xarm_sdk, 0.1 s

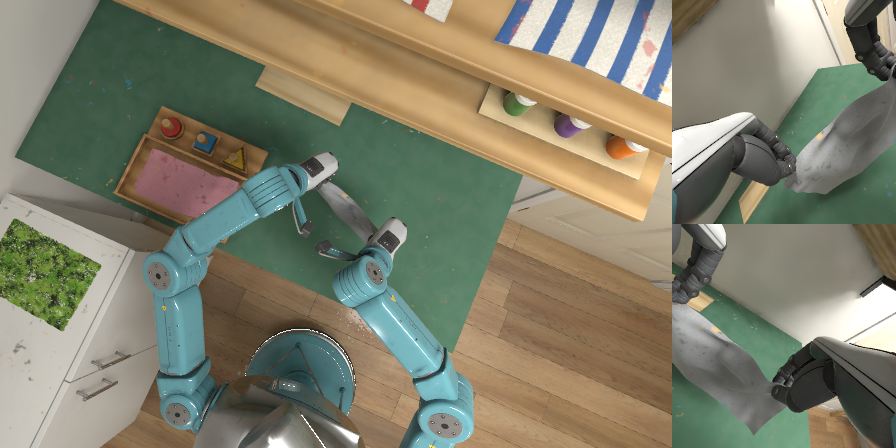R 613 0 1089, 0 0 -100, 94 -35 0, 0, tips 16 41 122, 22 55 125, 4 55 124. L 678 172 1089, 0 1 -100, -94 34 0, 0, tips 15 -43 123, 21 -51 125, 4 -52 126. Base. Camera 514 69 1932, 10 4 -99, 41 -91 0
right.set_servo_cartesian([612.9, 0.3, 1088.5, -179.9, 0.1, 69.8])
right.set_gripper_position(0)
right.move_thumb(15.8, 41.2, 122.4)
right.move_index(21.5, 54.6, 124.9)
right.move_middle(4.2, 54.6, 124.1)
left.set_servo_cartesian([677.5, 171.6, 1089.4, 179.9, 0.4, -110.1])
left.set_gripper_position(0)
left.move_thumb(15.0, -42.7, 122.9)
left.move_index(20.5, -50.5, 124.8)
left.move_middle(4.0, -52.0, 125.8)
base.move(0.0, 0.0, 0.0)

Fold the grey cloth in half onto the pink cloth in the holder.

right.set_servo_cartesian([613.0, 0.5, 1088.8, -179.9, 0.1, 69.8])
right.move_thumb(16.7, 52.9, 117.7)
right.move_index(20.4, 44.0, 120.7)
right.move_middle(4.4, 50.6, 122.1)
left.move_thumb(17.4, -55.9, 117.7)
left.move_index(19.8, -40.1, 120.2)
left.move_middle(4.6, -45.8, 122.6)
base.move(0.0, -0.1, 0.0)
